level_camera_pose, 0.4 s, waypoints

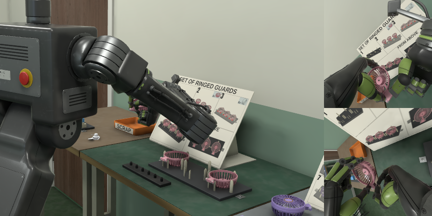R -90 390 1648, -85 11 51, 34 86 39, 1, tips 19 35 105, 19 55 108, 6 46 62, -10 43 56, -22 42 51. L -62 367 1693, 16 97 20, -78 25 -58, 81, tips 6 3 124, 23 -92 127, 6 -95 126, -10 -43 56, -22 -42 51. Base. Camera 555, 1 22 98, 100 -3 0
R477598662415511551534586539001t500500500i500500500m500500500r500500500l500500500 L485592673516597520422525442081t500500500i500500500m500500500r500500500l500500500 B500500500

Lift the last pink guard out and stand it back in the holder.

R475597663414511550525594521000t501509497i502491495r500499500 L485591672517597519423525441066t521464500i498512501m499519499l501501501
